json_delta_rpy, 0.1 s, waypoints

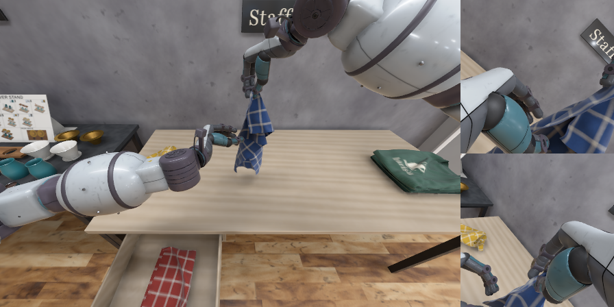R 693 -70 1289, 15 8 -99, 87 46 17, 0, tips 16 55 150, 32 65 153, 5 71 155. L 665 -19 1148, 45 -85 -27, -88 -47 0, 30, tips 21 -33 153, 30 -83 155, 6 -83 155. Base. Head 0 40. Camera 199 0 1457, 76 0 -65, 0 -100 0

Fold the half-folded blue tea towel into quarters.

{"right": {"position": {"x": -1.4, "y": 0.5, "z": -0.9}, "rotation": {"roll": -0.5, "pitch": 0.0, "yaw": 0.0}, "thumb": {"thumb_x": 10.2, "thumb_y": 30.5, "thumb_z": -15.0}, "index": {"index_x": -3.2, "index_y": -20.9, "index_z": -10.0}, "middle": {"middle_x": 1.5, "middle_y": -16.0, "middle_z": -8.0}}, "left": {"position": {"x": 7.9, "y": -14.9, "z": -4.6}, "rotation": {"roll": -0.1, "pitch": 0.0, "yaw": -0.2}, "grip": 0.26, "thumb": {"thumb_x": 0.1, "thumb_y": 0.3, "thumb_z": 0.1}, "index": {"index_x": 0.0, "index_y": -0.2, "index_z": 0.0}, "middle": {"middle_x": 0.0, "middle_y": -0.2, "middle_z": 0.1}}, "base": {"forward": 0.1, "left": 0.0, "turn_left": 0.0}, "head": {"pan": 0.1, "tilt": -0.1}}
